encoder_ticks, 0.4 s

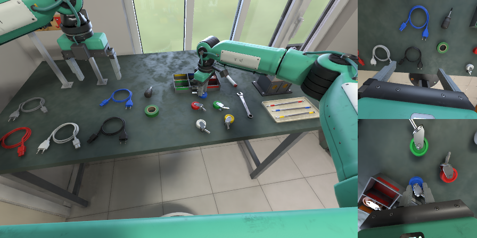R joints 90 25 -97 74 -88 84 -3, 703 -142 34, 0 -1 -100, -78 62 0, 28. L joints 106 47 -88 102 -77 101 -123, 566 233 227, 0 0 -100, 0 -100 0, 110. Torso joints 527. Camera 133 -3 513, 64 -3 -77, -4 -100 0
3074,2337,947,2890,1043,3000,2016,28,3249,2579,1046,3214,1176,3192,650,110,527

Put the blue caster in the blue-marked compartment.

3071,2339,948,2889,1044,2995,2013,15,3249,2578,1046,3212,1176,3192,650,110,527
